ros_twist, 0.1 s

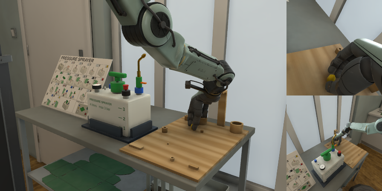R 429 490 31, -17 -1 -99, -5 100 0, 19, tips 20 38 149, 30 75 150, 8 75 150, -13 48 80. Base. Camera 301 -458 385, -7 97 -24, 100 7 -1

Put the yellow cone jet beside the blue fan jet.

twist: {linear: {x: 0.000, y: 0.000, z: 0.000}, angular: {x: 0.00, y: 0.00, z: 0.00}}
gripper: {position: 0.010}
thumb: {thumb_x: 0.000, thumb_y: 0.024, thumb_z: 0.000}
index: {index_x: 0.000, index_y: -0.020, index_z: 0.000}
middle: {middle_x: 0.000, middle_y: -0.021, middle_z: 0.000}
ring: {ring_x: 0.000, ring_y: 0.000, ring_z: 0.000}
cmd_vel: {linear: {x: 0.000, y: 0.000}, angular: {z: 0.00}}
